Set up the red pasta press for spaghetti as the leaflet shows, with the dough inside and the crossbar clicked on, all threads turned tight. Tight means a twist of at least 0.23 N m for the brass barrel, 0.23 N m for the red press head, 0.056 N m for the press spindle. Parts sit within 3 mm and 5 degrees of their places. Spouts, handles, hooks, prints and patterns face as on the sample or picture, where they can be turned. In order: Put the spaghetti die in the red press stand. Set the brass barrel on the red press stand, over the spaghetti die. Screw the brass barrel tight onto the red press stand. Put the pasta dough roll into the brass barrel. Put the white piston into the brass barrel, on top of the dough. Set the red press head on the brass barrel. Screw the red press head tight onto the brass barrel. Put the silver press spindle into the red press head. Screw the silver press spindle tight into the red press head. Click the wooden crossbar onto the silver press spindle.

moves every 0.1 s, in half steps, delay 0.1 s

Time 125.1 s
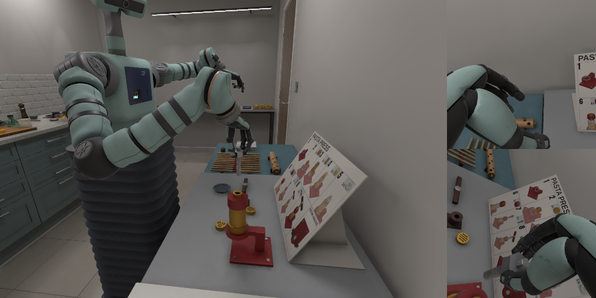C517 R511546388500600501569499572021t513522604i517555605m503556605e433535359 L518510508518587454408500462034t513493605i513429605m505464562e465483590

R493520471498482501500t500514496i500492498m501496499
R494510487
R496500498
hold
hold
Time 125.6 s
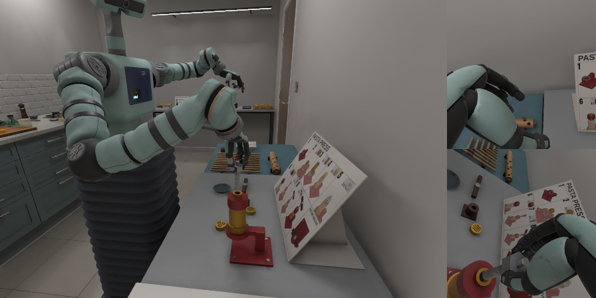C517 R510551382500600501561500579021t512522604i518556605m504556605e432535358 L518510508518587454408500462034t513493605i513429605m505464562e465483590

hold
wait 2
R498496504
hold
hold
R498496501
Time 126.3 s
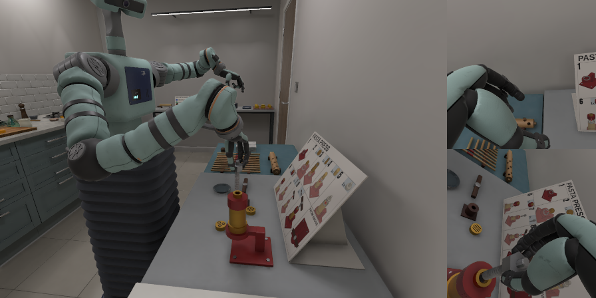C517 R510551383499600501561500579021t512522604i518556605m504556605e432535358 L518510508519587454408500462034t513493605i513429605m505464562e465483590

hold
R498496501499500498500
R498498501
R497500502498500497500
R497502502495500496500
R498506501e502512511
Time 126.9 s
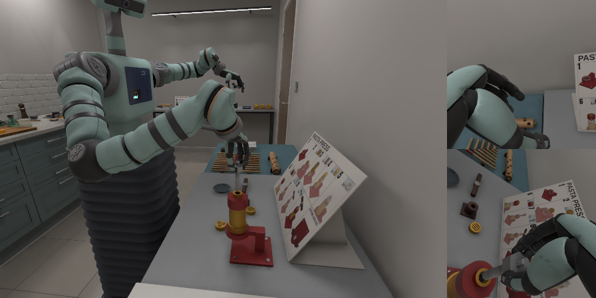C517 R510552383502600498561500579021t512522604i518556605m504556605e431536359 L518510508518587454408500462034t513493605i513429605m505464562e465483590

R498508501t502513496m500495498
R498508501
R498506501
R498502501500504500500
R497498499499510498500
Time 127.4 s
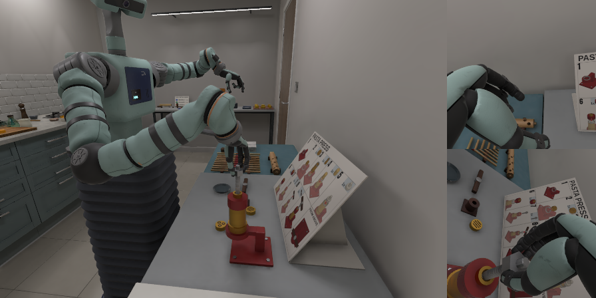C517 R511555383502600498562501578021t513522604i518556605m504556605e431539360 L518510508518587454408500462034t513493605i513429605m505464562e465483590

R498496501499526498500
R498496501500548500500
R498498501500570500500e477520508
R498498501500590500500
R498498501500602500500e491524520
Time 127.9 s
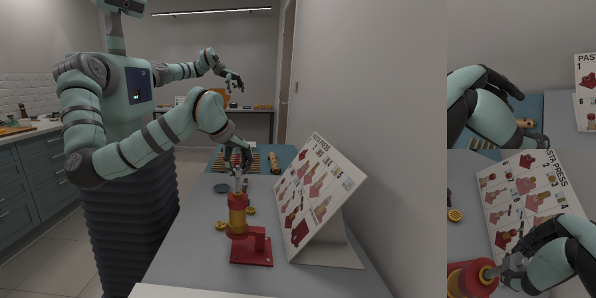C517 R511555383500600497593501536021t513522604i518556605m504556605e426543361 L518510508519587454408500462034t513493605i513429605m505464562e465483590

R500498500500606500500
R500498500500608500500e528526544
R500498500498608501500
R500498500498606501500e555536595
R499496498497606499500
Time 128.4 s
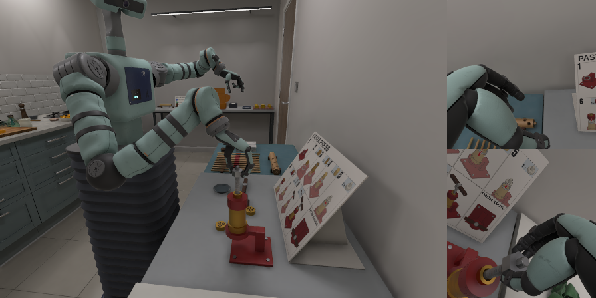C517 R511555382498600499580501440021t514522604i518556605m504556605e434551377 L518510508519587454408500462034t513493605i513429605m505464562e465483590

R497496499498598501500
R498496501497580502500
R497496502497552502500
R497496502498524501500
hold
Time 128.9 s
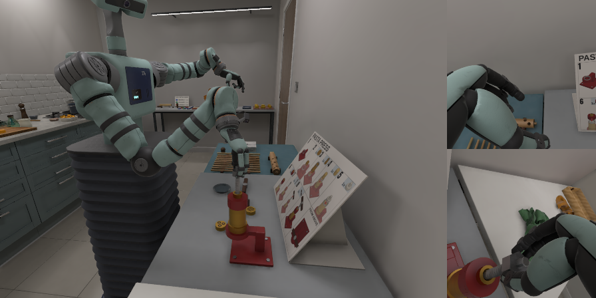C517 R511555382498600500530500404021t513522604i518556605m504556605e444554402 L518510508518587454407500462034t513493605i513429605m505464562e465483590

hold
hold
R498498501499496503500t500507499i500496499m500497499
R498498501501494502500t499500500i500499500m500499500
R498496501500492500500t500499500i500501500m500501500
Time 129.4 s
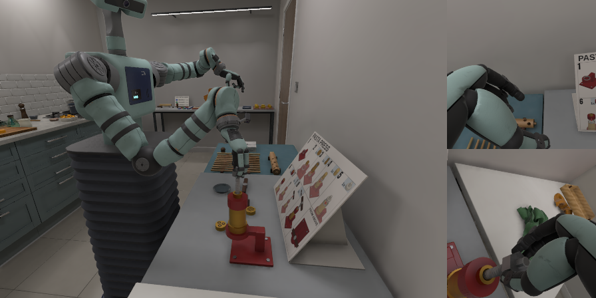C517 R511555382497600500531501405022t513522604i518556605m503557605e444554402 L518510508519587454408500462034t513493605i513429605m505464562e465483590

R497498502500488500500t500498500i500501500m500502500
R497498502500478500500t500498500i500502500m500502500
R497498499502462499500t500497500i500502500m500503500e478498438
R497498499502442499500t500496500i500504500m500504500
R496498500502426499500t500497500
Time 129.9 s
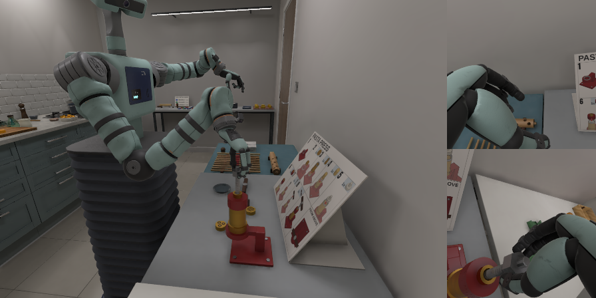C517 R511555383498600498558500419029t513518604i518560605m503561605e439553389 L518510508518587454407500462034t513493605i513429605m505464562e465483590

R494498499503412498500
R494496499503404498500
R494496499504402500500t500499500
R497496499504404500500
R497496499503404498500
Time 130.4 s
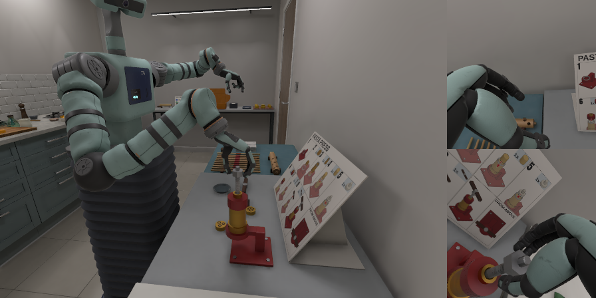C517 R511555383499600499600501492034t513516604i518563605m503563605e426544363 L518510508519587454407500462034t513493605i513429605m505464562e465483590

R497496499503402498500e493480474
R497496499502402499500
R499494498502404499500e528476492
R498494497502404499500
R497496499502404499500e553466502
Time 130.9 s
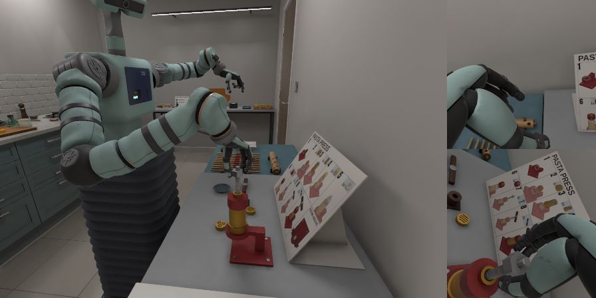C517 R510555383500600500567500575034t513516604i518563605m503563605e429537358 L518510508519587454408500462034t513493605i513429605m505464562e465483590

R497496499500404500500
R497496499500404500500
R497496499500404500500
R498496501500404500500
R498496501500404500500
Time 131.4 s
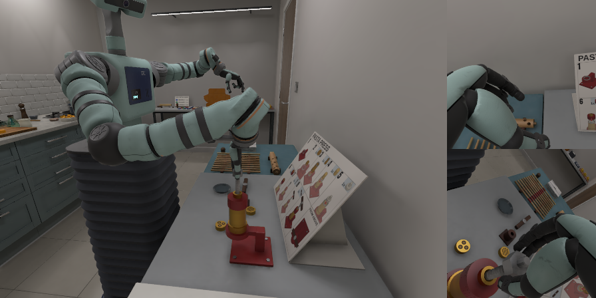C517 R510555382500600500481500598034t513516604i518563605m503563605e447524361 L518510508519587454408500462034t513493605i513429605m505464562e465483590

R498496501500406500500e565426516
R499494498498420501500e552426515
R498494497498440501500e536444515
R497496499500466500500
R496498500
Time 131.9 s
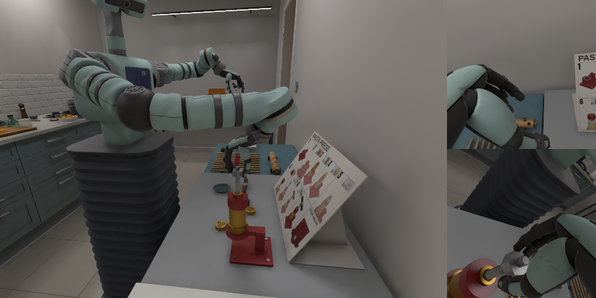C517 R511555382500600501426499567034t513516604i518563605m503563605e458509364 L518510508519587454408500462034t513493605i513429605m505464562e465483590

hold
hold
hold
hold
R498496501500502500500t500504500i500495500m500495500
R498496501500504500500e499490498
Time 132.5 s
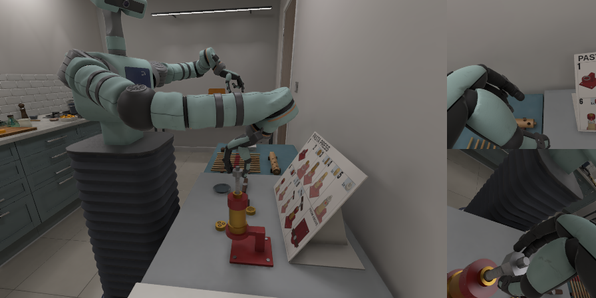C517 R511555382500600501425499567034t513516604i518562605m503563605e458509364 L518510508519587454408500462034t513493605i513429605m505464562e465483590

R496498500499506498500t500504500i500495500m500495500e498490494
R496498500499510498500t500504500i500495500m500495500e496496493
R497498499500516500500i500495500m500495500
R498496501500524500500t500498500i500494500m500495500
R497498502500550500500t500502500i500498499m500499499
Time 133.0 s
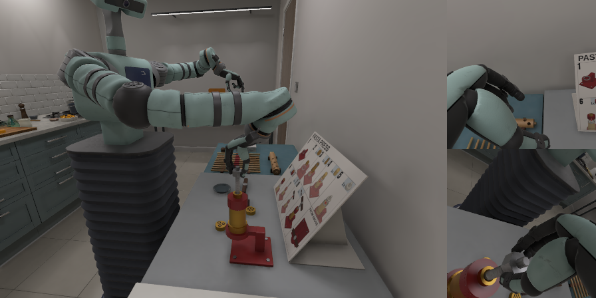C517 R510555382500600500433500574023t513520604i518556606m503556606e456508362 L518510508519587454407500462034t513493605i513429605m505464562e465483590

R497498502500574500500t500507498i500495498m500498498e450528466
R497498499502590499500t501514496i499493497m500498498
R497498499502596499500t501514497m500497499
R498498501500598500500t501511497
R498498501500598500500t500511498i500492498m500496499
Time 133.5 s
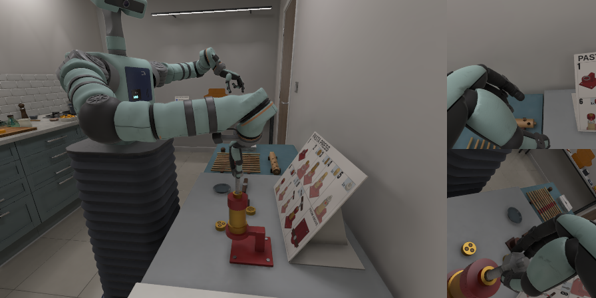C517 R510555382500600500503500600020t513522604i518555605m503555605e439514350 L518510508518587454407500462034t513493605i513429605m505464562e465483590

R498498501501600497500
R498498501501600497500
R498498501502598499500e450488477
R498498501500598500500
R498498501500598500500
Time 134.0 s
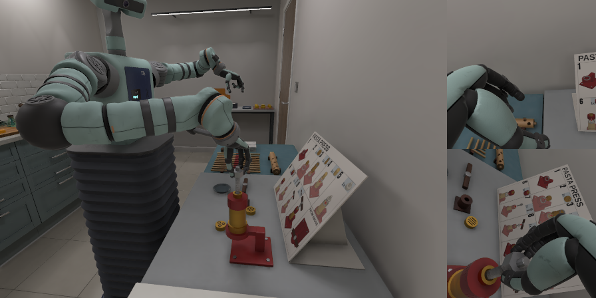C517 R510555383500600499582501557020t513523604i518555605m503556605e424512343 L518510508518587454408500462034t513493605i513429605m505464562e465483590

R498498501502598499500e501504502
R498498501500598500500
R500498500499598498500
R500498500497600499500
R497498499498600501500
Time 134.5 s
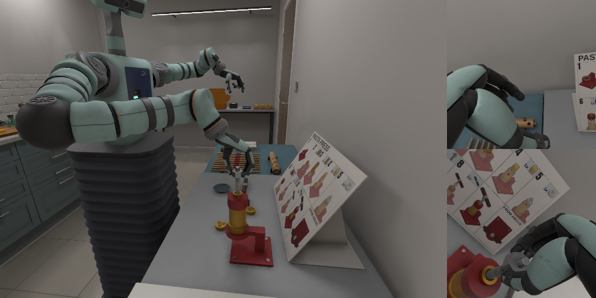C517 R511555383500600501595500469020t513523604i519555605m503556605e430515346 L518510508518587454408500462034t513493605i513429605m505464562e465483590

R499498498498598501500
R499498498498596501500e573502544
R497498499497582499500
R497496499496562500500e554468525
R497496499498534501500
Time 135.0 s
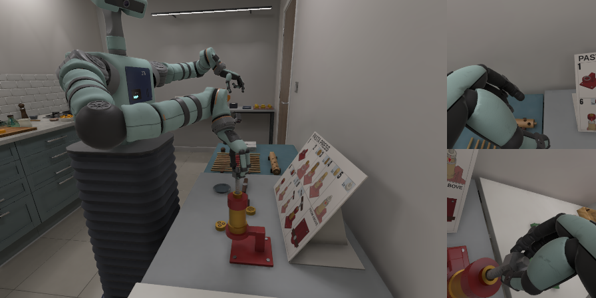C517 R511556383500600500540500408020t513523604i519555605m503556605e447514355 L518510508519587454408500462034t513493605i513429605m505464562e465483590

R497496499500512500500
hold
hold
R496496500500498500500t501508498i499494498m501496499e502494499
R496498500500496500500t500503499i500498499m500499499e501490497
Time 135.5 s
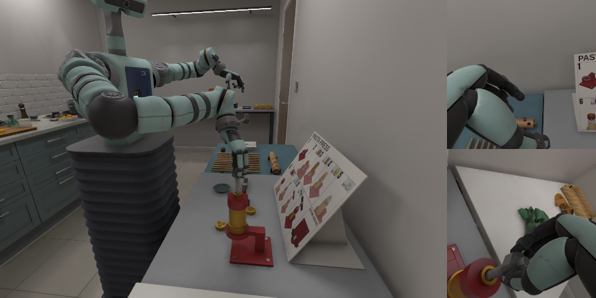C517 R511556383500600500530500405020t513523604i519554605m503555605e448512355 L518510508519587454408500462034t513493605i513429605m505464562e465483590

R496498500500494500500t500499500i500501500m500501500
R496496500500490500500t500499500i500501500
R497496499500476500500t500498500i500502500m500502500
R497498499500462500500t499497500i500502500m500503500
R496498500500442500500t499494500i500506500m500506500
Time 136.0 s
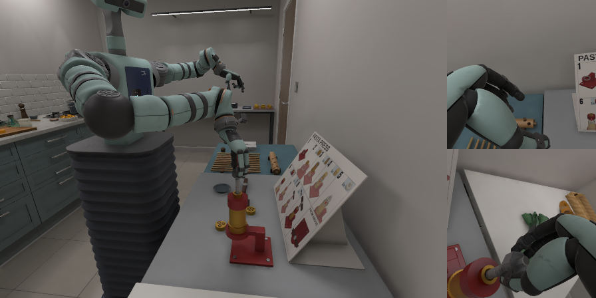C517 R511556383500600500544500410024t514520604i519557605m503557605e444513353 L518510508518587454407500462034t513493605i513429605m505464562e465483590

R497498502502424499500t499494500
R496498500502410499500t499496500i499504500
R496498500500398500500t500499500i499502500
R497496499502394499500
R497496499502394499500
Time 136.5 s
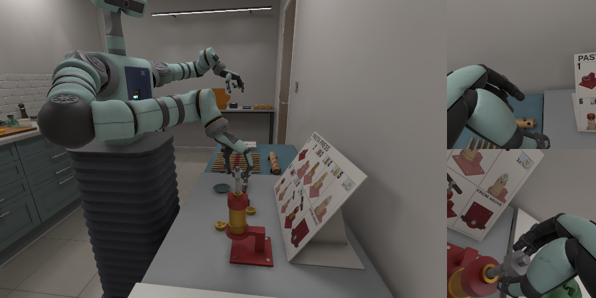C517 R511556383499600499595501469035t513515604i518563605m503563605e428511344 L518510508519587454407500462034t513493605i513429605m505464562e465483590

R496498500502392499500
R497498499503392501500
R499496498503394501500
R499496498502394499500
R497496499502394499500
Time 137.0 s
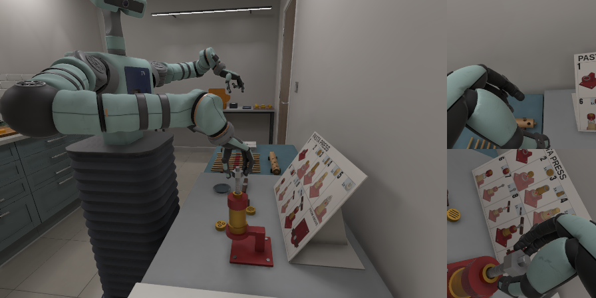C517 R510556382499600499577501564035t513515604i518563605m503563605e427508343 L518510508519587454408500462034t513493605i513429605m505464562e465483590

R498494501502392499500
R498494501500392500500
R498496501500392500500
R498496501500392500500
R498496501498396501500
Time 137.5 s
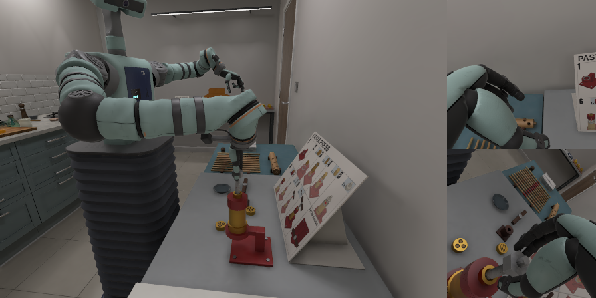C517 R510556382501600501486499599035t513515604i518563605m503563605e447510354 L518510508519587454408500462034t513493605i513429605m505464562e465483590

R497496499497412499500
R497496499497432499500
R497496499496460500500
hold
R496498498
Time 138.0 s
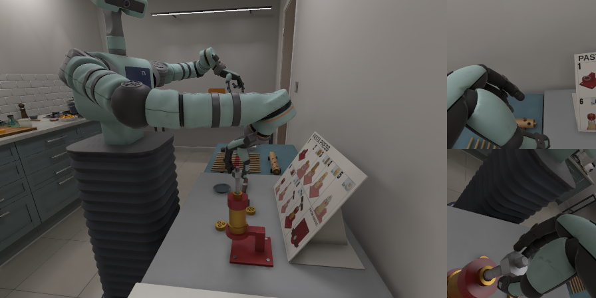C517 R511555382500600501431500572035t513515604i518563605m503563605e457507362 L518510508519587454408500462034t513493605i513429605m505464562e465483590

hold
R497498499500500500500
hold
Rt500505500i500495500m501495500
R498496501500504500500
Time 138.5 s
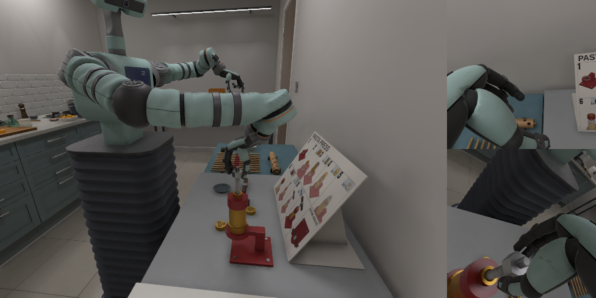C517 R510556382500600500431500572034t513516604i518562605m503562605e457507362 L518510508519587454408500462034t513493605i513429605m505464562e465483590

R498496501500506500500t500505500i500495500m500495500
R497498499500508500500t500504500i500495500m500495500
R496498500500512500500t500499500i500495500m500495500
R496498500500518500500i500495500m500497500
R496498500500536500500t500502500i500499500m500499500
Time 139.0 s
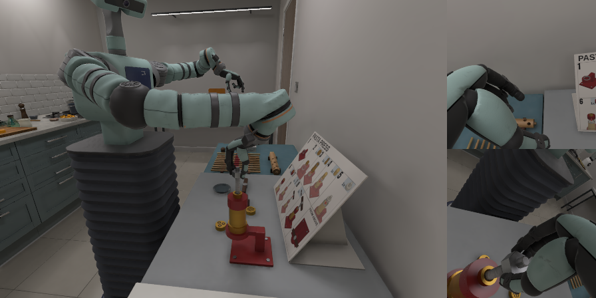C517 R510556382500600501439499579025t512518605i518555606m504556606e455508361 L518510508518587454408500462034t513493605i513429605m505464562e465483590

R497498499500562500500t501510498i500497499m500499499
R497498499500582500500t502515497i500494498m500497499
R496498500500594500500t502516496i499492497m500496498e430508450
R497498502499596498500i499491497m500495498
R497498502499596498500m500494498
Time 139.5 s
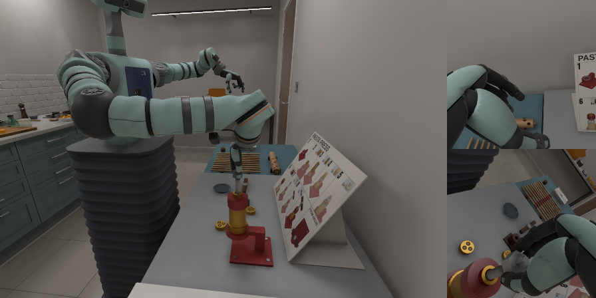C517 R510556382500600499510501600021t512521604i518555605m503556605e439510349 L518510508518587454407500462034t513493605i513429605m505464562e465483590

R497498502502596499500
R498498501502598499500
R498498501502598499500
R497498502499596498500
R497498502499594498500
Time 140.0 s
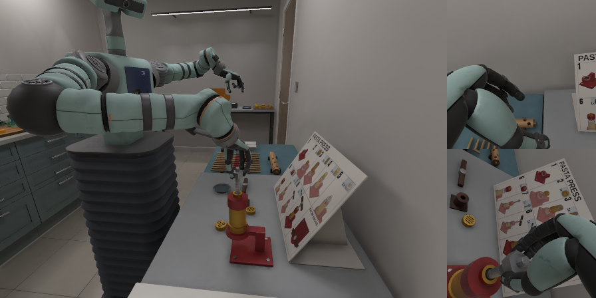C517 R511556383499600499585501553021t513522604i518555605m503555605e425504341 L518510508519587454408500462034t513493605i513429605m505464562e465483590

R498498501502596499500
R498498501502596499500
R499498503499596498500
R498498501499598498500
R498498501500598500500
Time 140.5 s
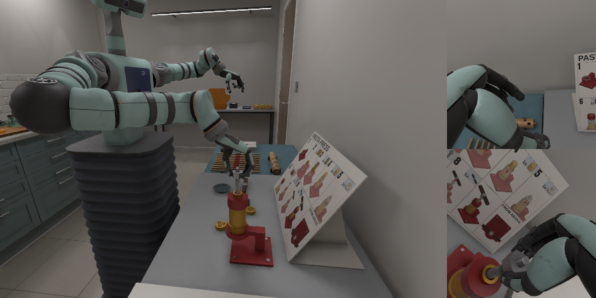C517 R511556383500600500594500467021t513522604i518555605m503555605e430507344 L518510508519587454408500462034t513493605i513429605m505464562e465483590

R500498500498596501500
R498498501498596501500
R498496501497588499500
R500496500497572499500
R500496500497548499500t500513497i500490497
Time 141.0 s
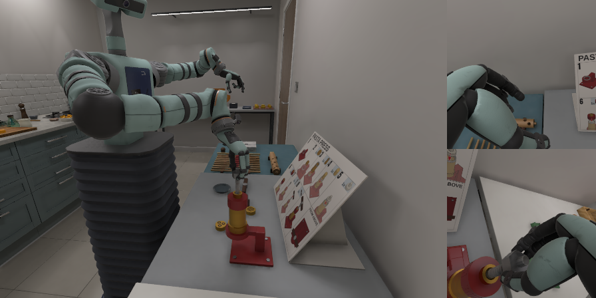C517 R511556382500600501539500408021t513522604i518555605m503555605e446510353 L518510508518587454408500462034t513493605i513429605m505464562e465483590

R498496501498522501500
hold
Rt500511498i499492498m501496499
Rt500509498i499493498
Rt500505499i500497499m500498499
R498496501500498500500t500501500i501500500m499500500
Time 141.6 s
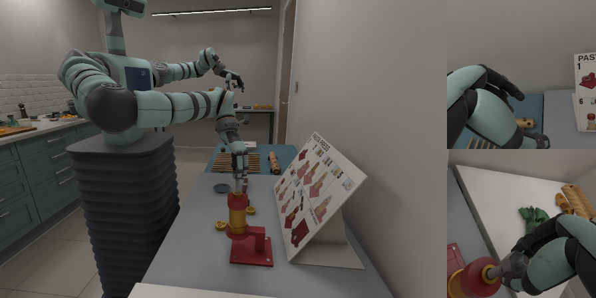C517 R511556382500600500530500405021t512521604i518555605m503556606e449508355 L518510508519587454408500462034t513493605i513429605m505464562e465483590

R498496501500494500500t500499500i500501500m500501500
R498498501500492500500t500499500i500501500m500501500
R497498499500484500500t500498500i500502500m500502500
R496496500500470500500t500497500i500503500m500503500
R497496502500452500500t501495500i500506500m500507500
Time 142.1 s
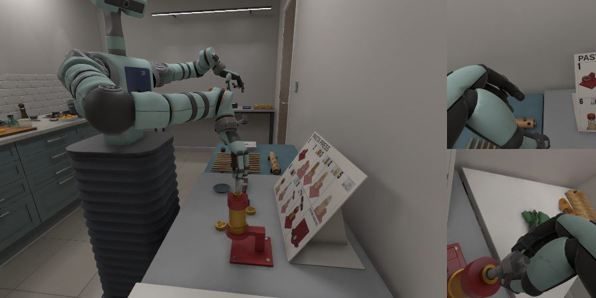C517 R511556383499600500540500408026t512519605i518558605m503558606e446510353 L518510508518587454408500462034t513493605i513429605m505464562e465483590

R498498501500434500500t501496500m501507499
R496498500502418499500t501498500m501504499
R496498500502404499500m501501500
R496498500502396499500m500499500
R496496500502394499500i499500500
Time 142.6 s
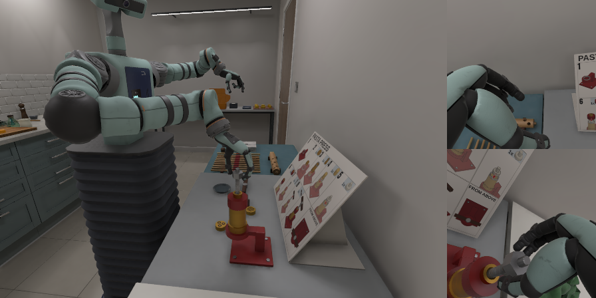C517 R511556383499600500591501459036t513515605i518563605m504564605e430509344 L518510508518587454407500462034t513493605i513429605m505464562e465483590

R497496499502394499500
R497498499502396499500
R498496497502396499500
R498496497502396499500
R499496498503396501500
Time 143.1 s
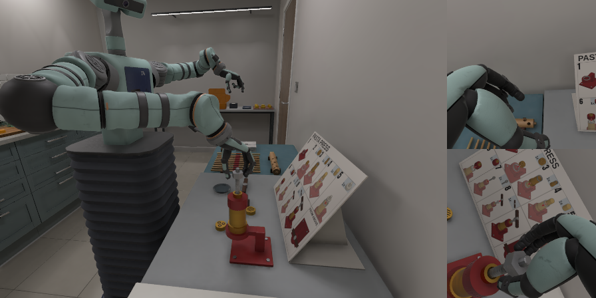C517 R510557382500600499584501554035t513515605i517563605m503563605e426505342 L518510508519587454408500462034t513493605i513429605m505464562e465483590

R498496501503396501500
R498496501502394499500
R498496501500394500500
R497496502500394500500
R497496499500396500500
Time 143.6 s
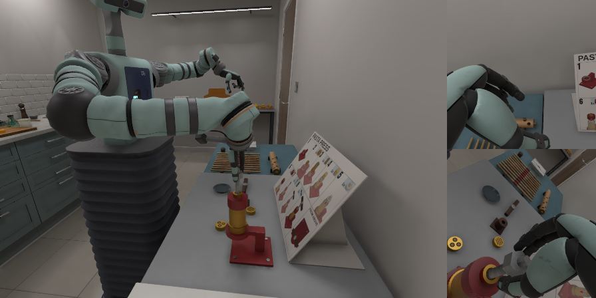C517 R510556382500600501501499600035t513515605i517563605m503563605e443510351 L518510508519587454408500462034t513493605i513429605m505464562e465483590

R497496499497404499500
R498496501497422499500
R497496499496448500500
R499496498496476500500
R497498499
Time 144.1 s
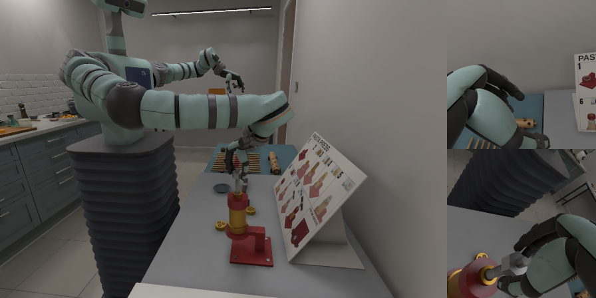C517 R510556382500600501436500577035t513515605i517563605m503563605e456507361 L518510508518587454408500462034t513493605i513429605m505464562e465483590

hold
hold
R497496499500500500500
Rt500503500i500497500m500498500
R497498499500502500500t500505500i500495500m500495500
R497498499500504500500t500505500i500495500
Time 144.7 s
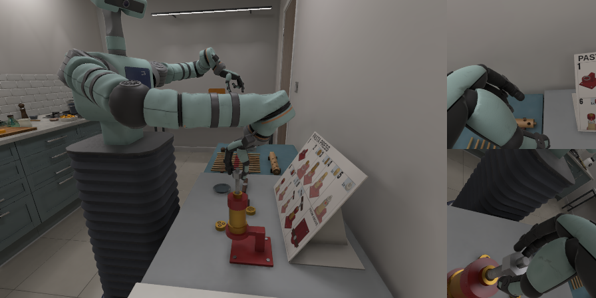C517 R510556382500600500436500576033t513516605i517562605m503563605e456507361 L518510508519587454408500462034t513493605i513429605m505464562e465483590

R498496501500506500500t500505500i500495500m500495500
R498496501500510500500t500504500i500495500m500495500
R496498500500516500500t500504500i500495500m500495500
R496498500500524500500t500501500i500499500m501500500
R498498501500550500500t500507498i500496498m500499499
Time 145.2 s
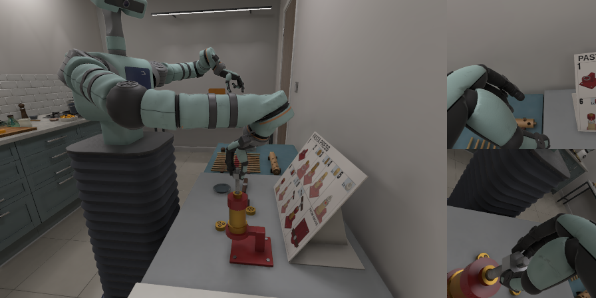C517 R510556382500600500444500583023t513521605i517556606m503557606e454508359 L518510508519587454408500462034t513493605i513429605m505464562e465483590

R498498501500576500500t501512497i500493498m500498499
R496500500500592500500t501515496i500491498m500496499
R496498500500602500500i500492498m500496499
R497498502499606498500t502514496i500491497m500495498
R497498502501606497500
